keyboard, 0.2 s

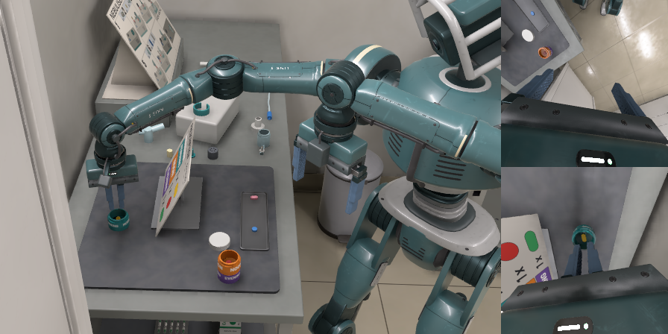R -276 928 1055, 0 100 0, -97 0 -26, 12. L 159 654 799, 0 100 0, 70 0 -71, 110. Base. Camera 1880, 3 61 79, 100 -4 0

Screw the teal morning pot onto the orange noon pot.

R> w1
